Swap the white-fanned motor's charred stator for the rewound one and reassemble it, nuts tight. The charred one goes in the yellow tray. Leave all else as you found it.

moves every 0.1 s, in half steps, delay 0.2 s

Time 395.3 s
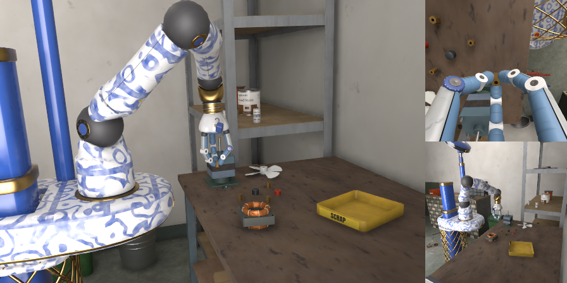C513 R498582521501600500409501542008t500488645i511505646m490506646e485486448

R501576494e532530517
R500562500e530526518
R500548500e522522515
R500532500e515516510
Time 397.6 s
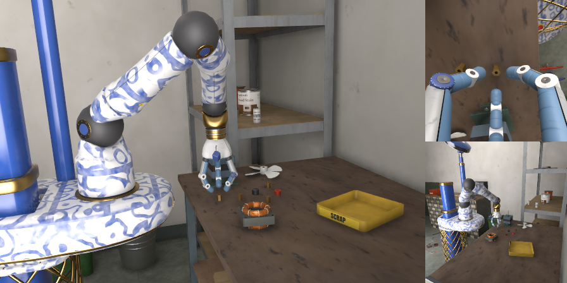C513 R498592520501600500414500552036t500474646i523513646m477513647e488487450

R504424573
R504430583
R506432584
R506432584500498500500
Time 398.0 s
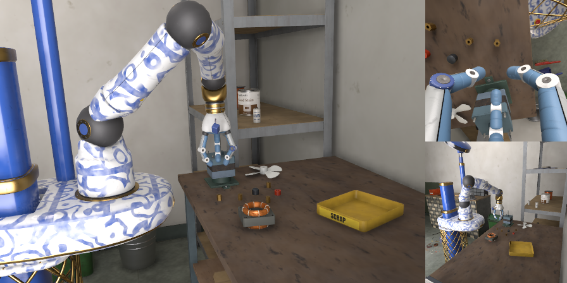C513 R499575532500600500414500552037t500474646i523513646m477513647e487483458

R504434585
R504442585e510502570
R504458581e512510568
R504504559
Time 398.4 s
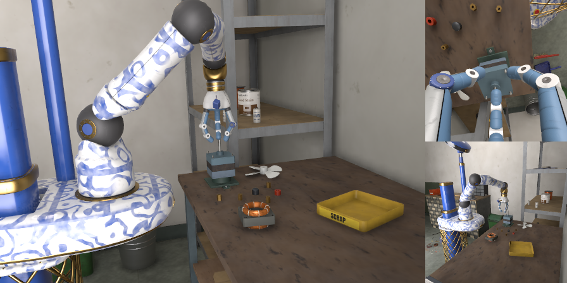C513 R500560550500600499414500551037t500474646i523513646m477513647e489482473

R501550533
R503570510
R502570502
R500560500
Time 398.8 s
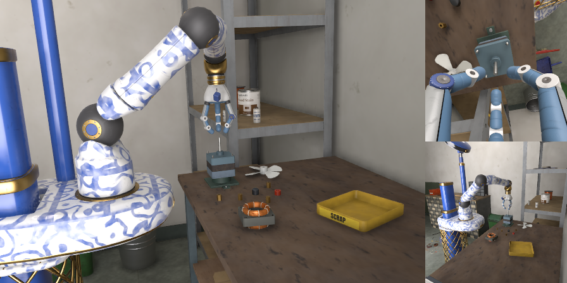C513 R501564561500600499414500551037t500474646i523513646m477513647e493486482

R500548498
R498536498e512518500
R500524500
R500512500
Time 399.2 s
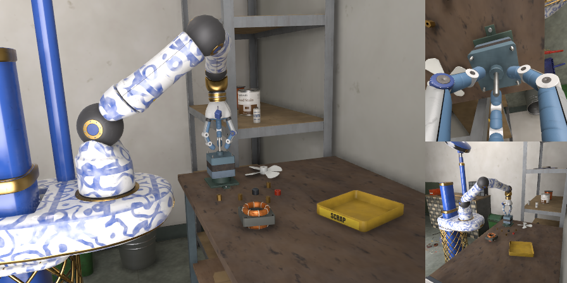C513 R501576561500600499414500551037t500474646i523513646m477513647e495490483

hold
hold
hold
Rt500504500i496498500m505497500
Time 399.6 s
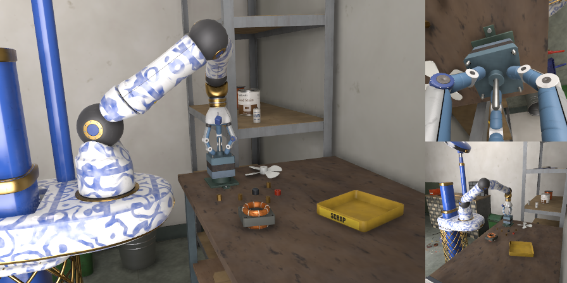C513 R501578561500600500414500551037t500474646i523513646m477513647e496491483

hold
Rt500504500
Rt500504500i496498500m505497500
Rt500504500i496498500m505497500
Rt500504500i496498500m505497500
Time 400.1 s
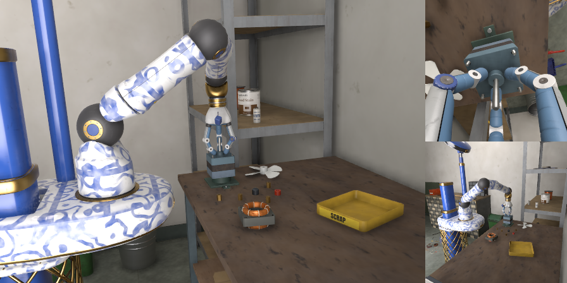C513 R501578561500600500414500551027t500478646i519511646m482511647e496491483

Rt500504500i496498500m503498499
Rt500499500i496498500m500500499
Rt500503498i496498498m506496497
Rt500509496i489494494m514492493
Rt500513495i486492492m517490491
Rt500512495
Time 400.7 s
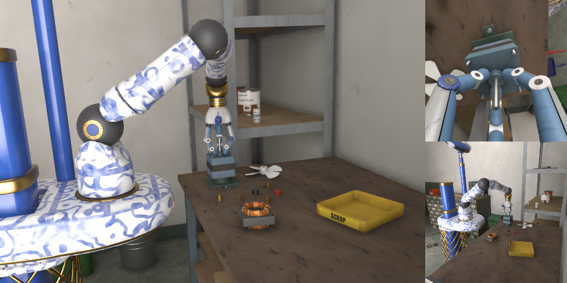C513 R501578561500600500414500551019t500482646i515509646m485508647e496491483

R500496500t500511495m515492492
R500488500
R500476500
R500464500
R500454500
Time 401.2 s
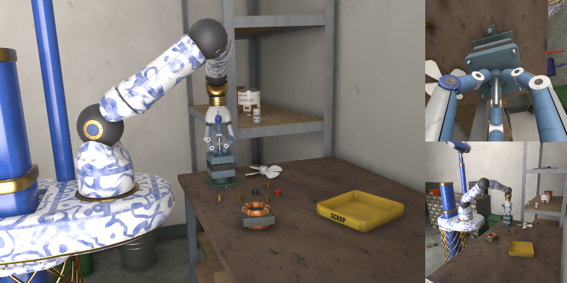C513 R501576561500600500414500551019t500482646i515509646m485508646e495490483

R500450498t500512494i485491491m517490491
R498448498t500514493i483490489m519489489
R500448500t500515493i481489488m520488488
R500450502e493488495
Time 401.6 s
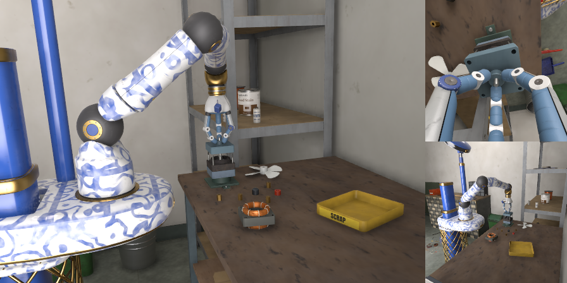C513 R501566560500600500414500551018t500482646i515508646m486508647e492486481

R500450500
R506446499500502500500
R517440496500506500500
R540458490500514500500
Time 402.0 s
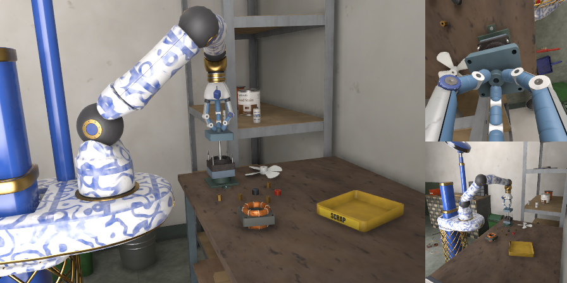C513 R501555561500600500414500551018t500482646i515508646m486508646e490483480

R571500482500526500500
R590534477500534500500e525528494
R594550475500538500500
R594554475500538500500
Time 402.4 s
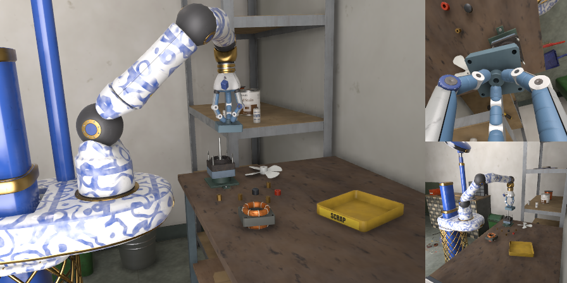C513 R514553557500600500424500565018t500482646i515508646m486508646e491484479

R593554475500536498500
R593554475500534498500
R593554475500536498500
R594556477500536498500e531552512
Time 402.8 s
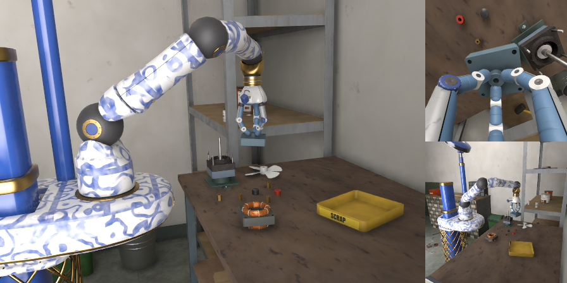C513 R534565552499600500444499583018t500482646i515508646m486508646e497492480

R594554477500536498500e530558514
R592556477500536498500
R590558477501536496500
R578564481501530496500
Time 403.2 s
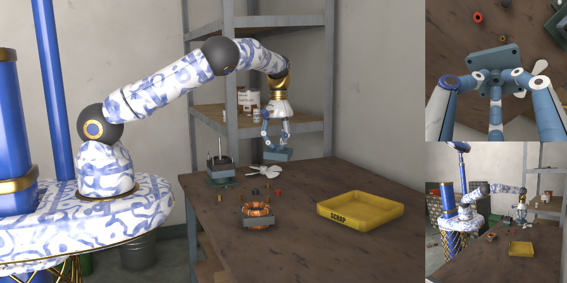C513 R554577547499600500467500594018t500482646i515508646m486508646e504504484

R557574486500522498500
R536572491500512498500
R515558496500506498500
R504540499
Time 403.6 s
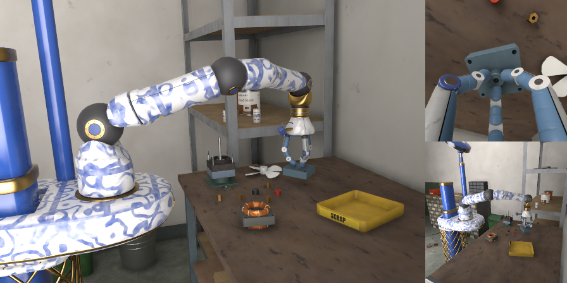C513 R566592543499600500483500599018t500482646i515508646m486508646e508516488

R500524502
R500512502
hold
hold
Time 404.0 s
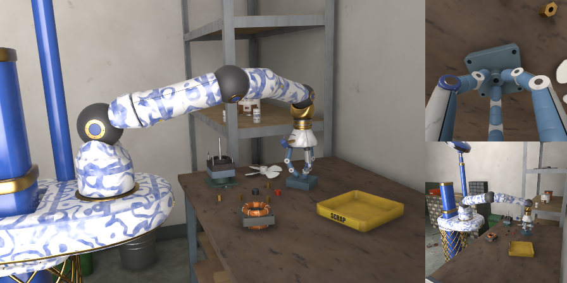C513 R567598543500600500484500599018t500482646i515508646m486508646e508519489

R500502500t500512494i485492492m515492492
R500500500500502500500t500504499i495497498m505497498
Rt500499500i501500500m499500500
Rt500498500i501500500m499500500
Rt500498500i501501500m499501500
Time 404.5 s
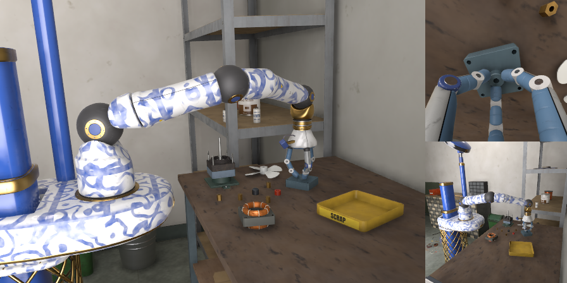C513 R567598543500600500485500599021t500481647i516509646m484509647e508518489

R500500500t500498500i502501500m498501500
R500488500t500494500i505503500m494504500
R498474500t500489500i510506500m489507499
R496450499t500485500i514508500m486509500e495478495
R490428503t500482500i516510500m484509500e491468493
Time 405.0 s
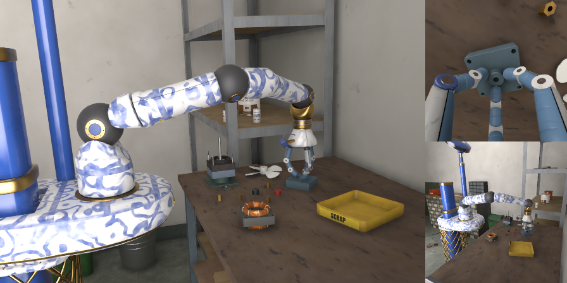C513 R567596543500600500485500599032t500475646i521512646m479512647e508517489

R471416508t500482500i517510500m484509500e486452488
R450416513498498500500t500487500i513508500m487507500
R429430518498496500500
R412446522t500497500
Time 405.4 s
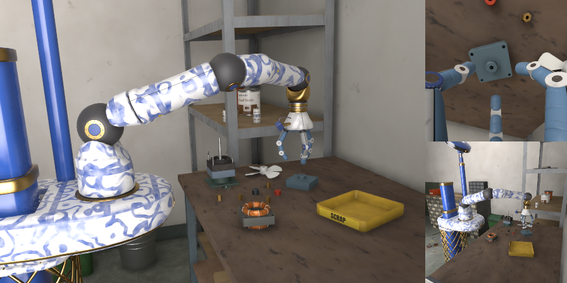C513 R561579545500600500485500599074t500454647i539522647m462522647e505507486

R402458524500496502500
R399464526500496502500e472450482
R399466528502496502500
R399466526502496502500
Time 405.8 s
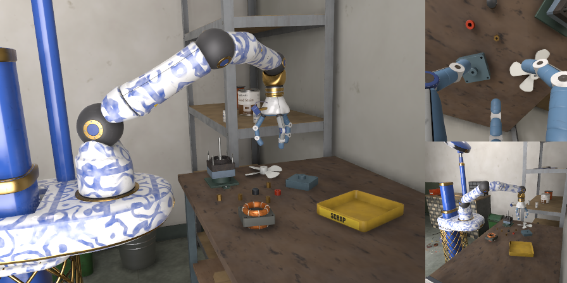C513 R541569550501600500482501598081t500451647i542524647m458524647e498494482

R397466526500496502500
R397466528500496502500
R399466528500494502500e467464503
R401470526e471470506
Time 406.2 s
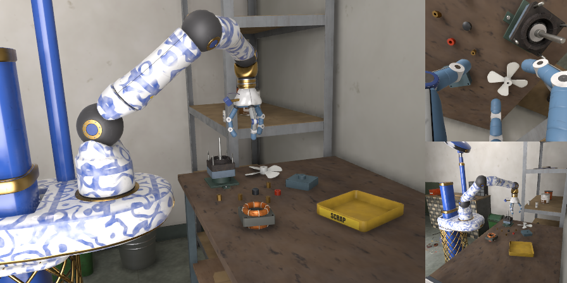C513 R520562556501600500479500598081t500451647i542525647m458524647e490483481

R416496522500496502500
R435526517
R464552509
R487566504
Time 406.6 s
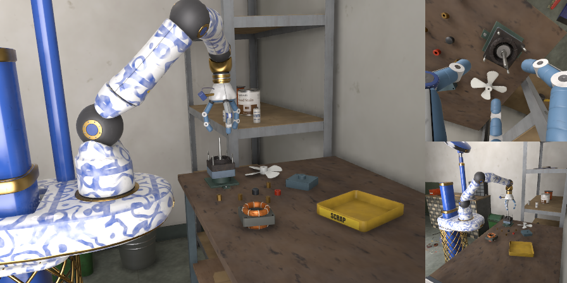C513 R502561560501600500476501597081t500451647i542525647m458524647e486479483

R498570502
R500568500e525528508
R498560500
R500550500
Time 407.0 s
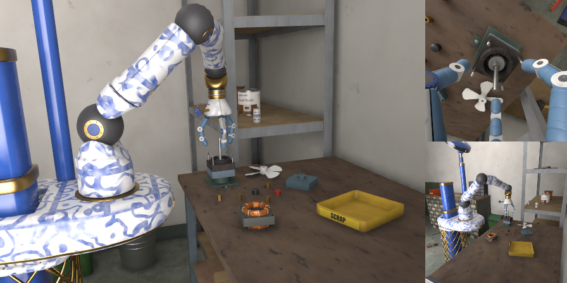C513 R500575561500600499476501597081t500451647i542525647m458524647e490483486

R500536500
R500526498
R500514500
R500504500
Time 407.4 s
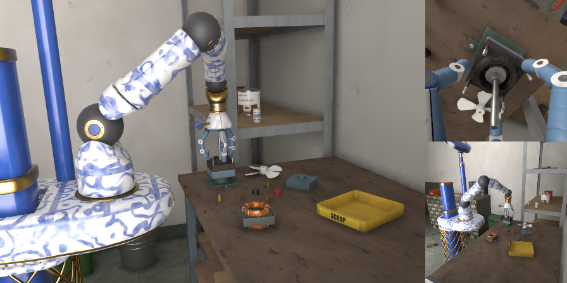C513 R500584561500600500476500597081t500451647i542525647m458524647e492486487

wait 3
Rt500503500i498499500m503499500
Rt500505500i496497500m504498500
Rt500505500m504498500
Rt500505500i496497500m504497500
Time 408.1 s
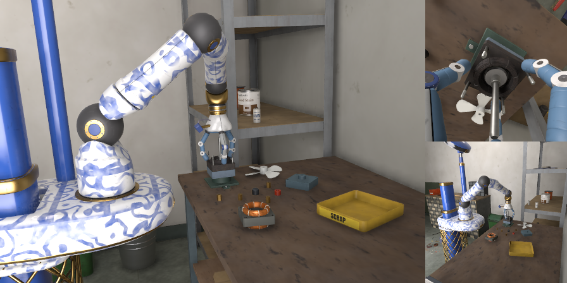C513 R500585561500600500476500597080t500452647i542524647m459524647e492487487

Rt500505500i496498500m504497500
Rt500505500i496498500m505497500
Rt500501500i495498500m505498500
Ri496498500m501500500
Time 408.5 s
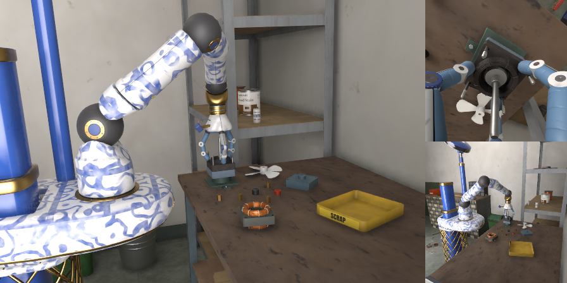C513 R500585561500600500476500597069t500458647i537521647m463521647e492487487

Rt500506499i494497499m507496499
Rt500515496i484491495m518490494
Rt500523493i474485490m528484489
Rt500524493i472484489m529483488
Rt500523493
R500492500
R500482500
R500466500
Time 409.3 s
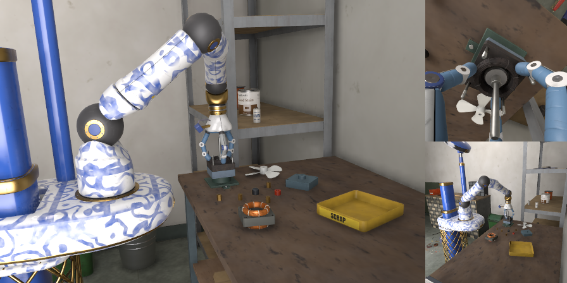C513 R500585561500600500476500597064t500460646i534520646m465520646e492487487

R500452500
R500442500
R498440500
R498442500e490486488
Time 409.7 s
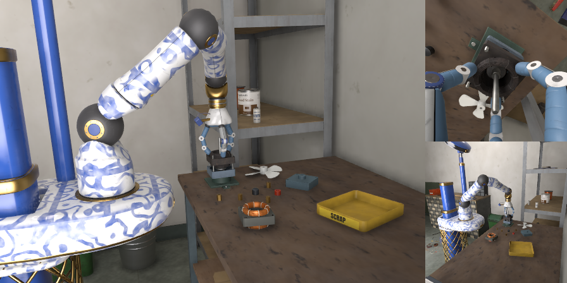C513 R501576561500600500476500597064t500460646i534520646m465520646e490483486

R500440500e490488488
R502430500e483482490
R500420500
R500414498
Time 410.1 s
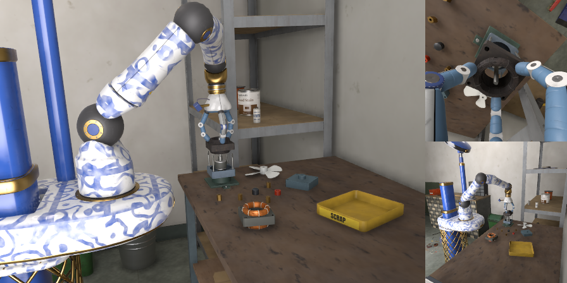C513 R501564561500600500476500597064t500460646i534519646m465520646e487480483

R507418491
R535446469500504500500
R562478446500510500500
R579504431500512500500e513512453
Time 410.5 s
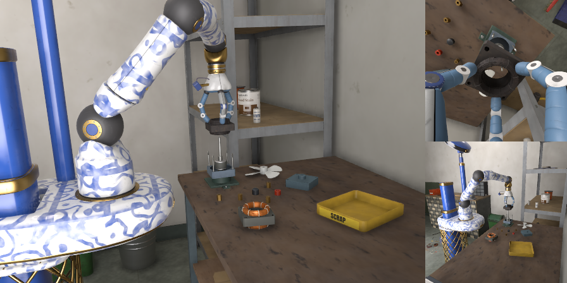C513 R504549558500600500477500597064t500461646i535519646m465520646e482475480

R581514427500514500500
R579520427500514500500
R579522427500512500500m528482488
R579522427498512498500
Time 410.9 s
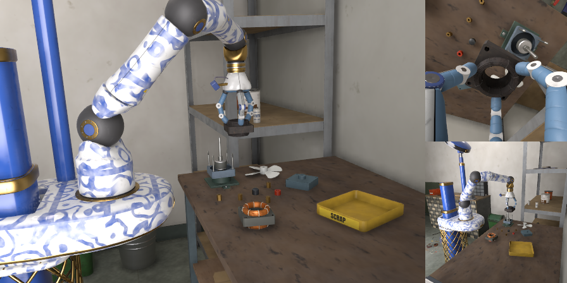C513 R520552543500600500487500599064t500461646i535519646m465520646e485478470

R581520429498512498500
R579518429500512498500e520526471
R579518427500512498500e522530471
R579518427500514498500
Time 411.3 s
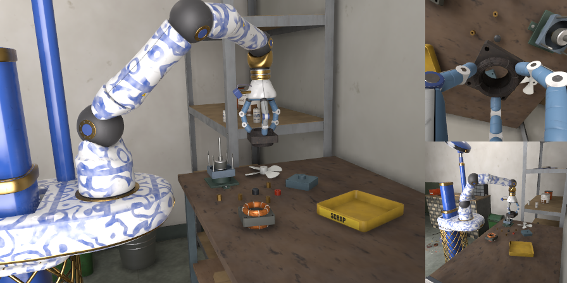C513 R538558528500600500495500600064t500461646i534520646m465520646e488483464

R579518429500514498500
R579518431500512498500
R579518429498512498500
R579520429498512498500
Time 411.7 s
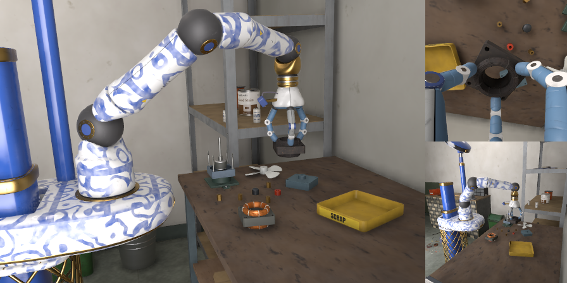C513 R555563513500600501505499600064t500461646i534520646m465520646e493490459

R579518431500512498500e531548496
R581518431500512498500
R581518429500514498500
R581520431498514498500
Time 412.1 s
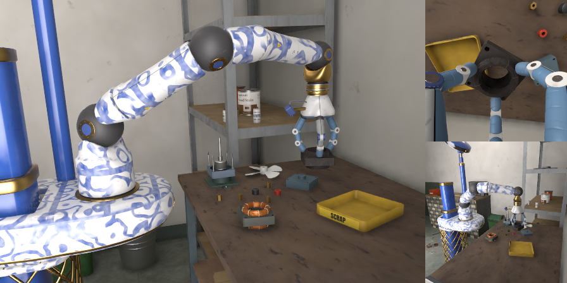C513 R572568497500600501514499599064t500461646i534520646m465520646e499500458

R576524434498512498500
R562542446498508498500
R544556462501506496500
R523552481
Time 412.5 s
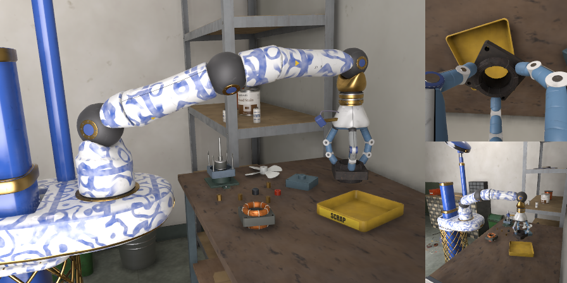C513 R587576483500600500522500598063t500461646i534519646m465520646e507515466

R509536493498502498500
R502516500
R500502502
hold
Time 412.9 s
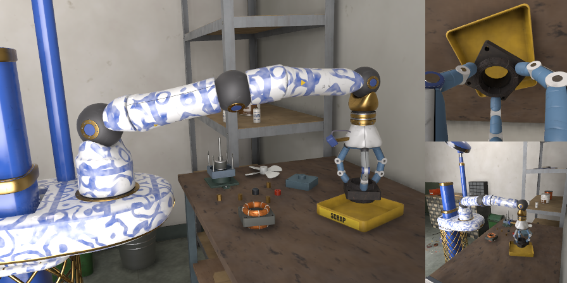C513 R590585480501600500524500597063t500461646i534520646m465520646e509521467

hold
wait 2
R498492502
hold
R498492500i472486489
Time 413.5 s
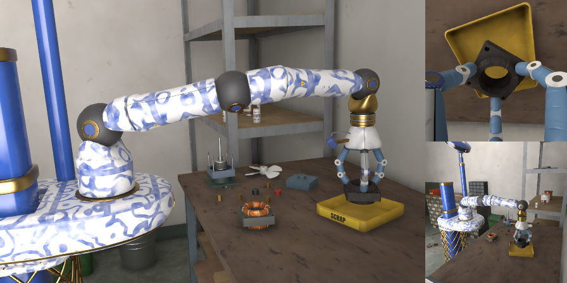C513 R590585480502600500524500597063t500461646i534520646m465520646e509521467

hold
hold
hold
R500508500
R500522500
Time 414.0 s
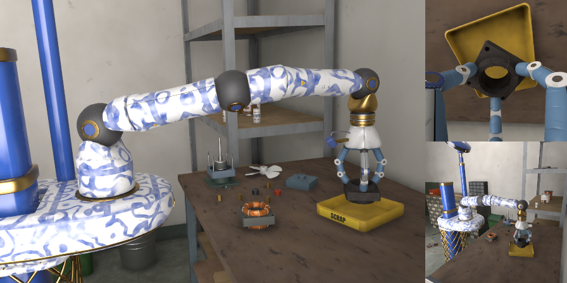C513 R590585480502600500524500597064t500461646i534520646m465520646e509521467

R498532500
R498532500
R498524500
R498512502
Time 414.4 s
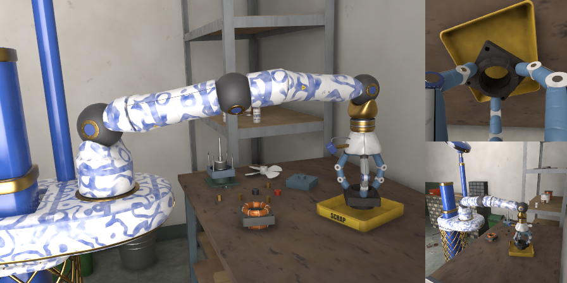C513 R590591480502600500524500597064t500461646i534520646m465520646e509523466

R498502500
hold
hold
Ri473484489
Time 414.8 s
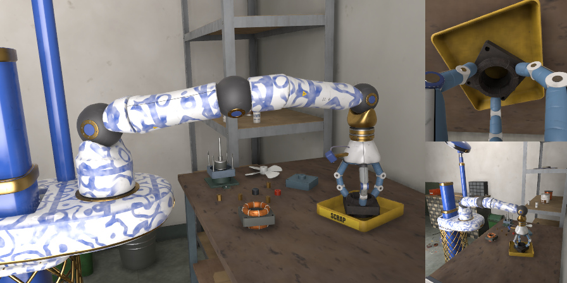C513 R590594480502600500524500597064t500461646i534520646m465520646e509524465

R500498500t500517496i479488493m522487493
R500498500500502500500t500506499i493496499m508495499
Rt500499500i500501500m499500500
Rt500499500i501501500m499500500
Rt500498500i502501500m499500500
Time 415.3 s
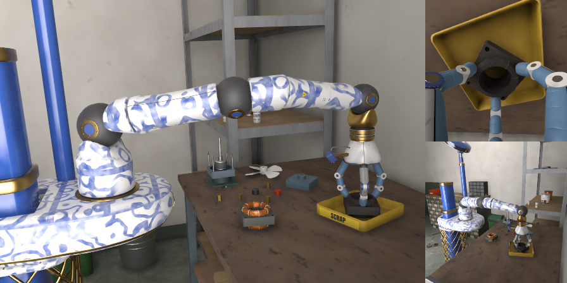C513 R590594480502600500525500597066t500460647i535521647m463520647e509525466

Rt500498500i502501500m499501500
R498498500t500494500i505502500m496502500
R498488502t500493500i506503500m494504499
R498474502m496503499
R490452501500502500500e492474485
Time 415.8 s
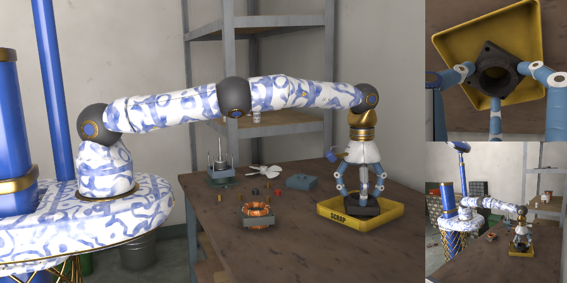C513 R590594480502600500525500597074t500455647i538523647m460522647e509524465

R476440497m500501500
R445454492500504500500
R414478492500506500500
R396494491502508502500
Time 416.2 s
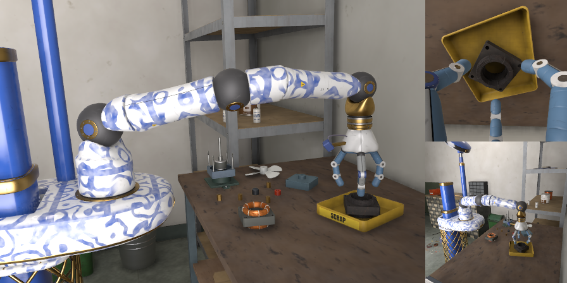C513 R587584480502600500526500597082t500451647i542525647m457525646e505514458

R390498490501508504500e436430428
R388500490501508504500e436436440
R388500490502508502500e432440450
R388500490502508502500
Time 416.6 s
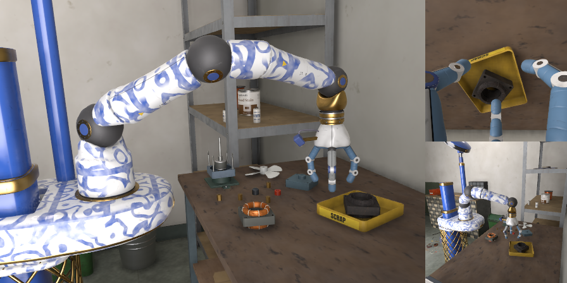C513 R565582479502600499531500595082t500451647i542525647m457525647e491497442

R390500490501508504500
R390500490501508504500
R392502491499508504500e434452482
R400512492499508504500
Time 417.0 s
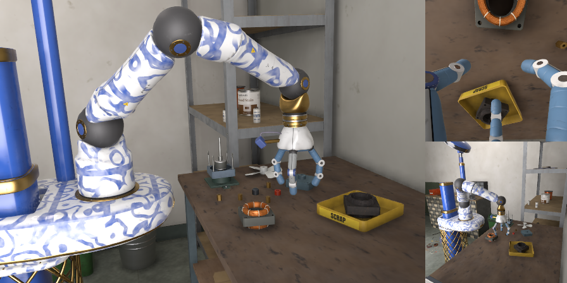C513 R542582477502600500537500593082t500451647i542525647m457525647e476484436

R416526492501506504500
R448534497502504502500
R478534499
R496524499
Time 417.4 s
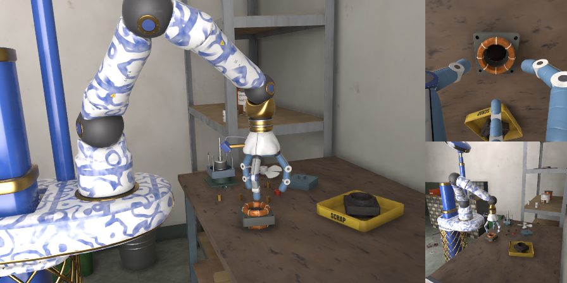C513 R523586475500600500541500591082t500451647i542525647m457525647e467478435

hold
R500500500
hold
hold
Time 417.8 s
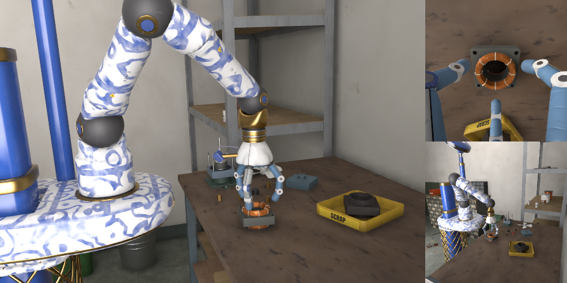C513 R521590475500600500541500591082t500451647i542525647m457525647e468479435

hold
R500500500
R502502500
hold
R500500500
hold
